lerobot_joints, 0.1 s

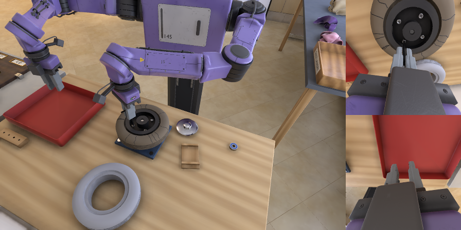R joints 115 86 69 112 -49 -115 63, 431 -420 171, 0 0 -100, 0 -100 0, 25. L joints 83 -4 100 70 -59 -120 -102, 479 -114 144, 0 0 -100, 59 81 0, 8. Torso joints 713. Base. Camera 898 123 637, -67 -13 -73, -22 98 2
{"right_j1.pos": 115.2, "right_j2.pos": 86.4, "right_j3.pos": 69.1, "right_j4.pos": 111.5, "right_j5.pos": -49.1, "right_j6.pos": -114.5, "right_j7.pos": 62.6, "right_grip.pos": 26, "left_j1.pos": 82.6, "left_j2.pos": -4.1, "left_j3.pos": 99.8, "left_j4.pos": 70.4, "left_j5.pos": -59.5, "left_j6.pos": -120.0, "left_j7.pos": -102.1, "left_grip.pos": 9, "t1.pos": 713.2, "forward.pos": 0.0, "left.pos": 0.0, "turn_left.pos": 0.0}

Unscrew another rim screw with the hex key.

{"right_j1.pos": 115.2, "right_j2.pos": 86.4, "right_j3.pos": 69.2, "right_j4.pos": 111.5, "right_j5.pos": -49.0, "right_j6.pos": -114.6, "right_j7.pos": 62.7, "right_grip.pos": 26, "left_j1.pos": 87.6, "left_j2.pos": -3.0, "left_j3.pos": 93.9, "left_j4.pos": 70.7, "left_j5.pos": -56.0, "left_j6.pos": -113.8, "left_j7.pos": -64.7, "left_grip.pos": 0, "t1.pos": 712.8, "forward.pos": -0.1, "left.pos": 0.0, "turn_left.pos": 0.0}
